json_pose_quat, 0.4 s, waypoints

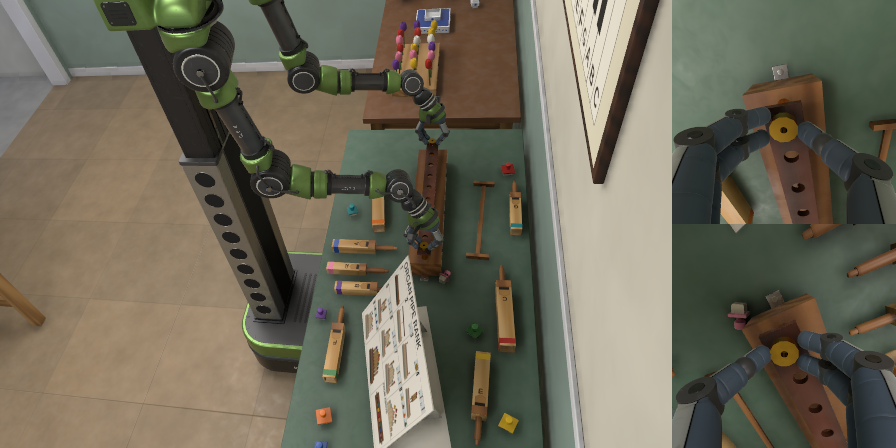R 531 -182 130, -1 -1 -100, -95 31 1, 23, tips 0 -20 146, 12 21 146, -12 19 146. L 531 274 129, -1 -1 -100, 96 -27 -1, 23, tips 0 20 146, 12 -20 146, -12 -20 146. Base. Camera 634 -1222 1481, -21 62 -76, 98 16 -14
{"right": {"position": [0.531, -0.182, 0.130], "rotation": [0.006, 0.585, -0.811, -0.001], "gripper": 0.023, "thumb": [0.000, -0.020, 0.146], "index": [0.012, 0.021, 0.146], "middle": [-0.012, 0.019, 0.146]}, "left": {"position": [0.531, 0.274, 0.129], "rotation": [0.001, 0.798, 0.602, -0.008], "gripper": 0.023, "thumb": [0.000, 0.020, 0.146], "index": [0.012, -0.020, 0.146], "middle": [-0.012, -0.020, 0.146]}, "base": [0.000, 0.000, 0.000]}

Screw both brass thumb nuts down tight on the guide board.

{"right": {"position": [0.533, -0.182, 0.128], "rotation": [-0.001, 0.621, -0.784, 0.003], "gripper": 0.009, "thumb": [0.000, -0.009, 0.142], "index": [0.012, 0.013, 0.144], "middle": [-0.012, 0.012, 0.144]}, "left": {"position": [0.532, 0.274, 0.127], "rotation": [0.002, 0.771, 0.637, -0.002], "gripper": 0.017, "thumb": [0.000, 0.013, 0.143], "index": [0.012, -0.016, 0.145], "middle": [-0.012, -0.014, 0.146]}}
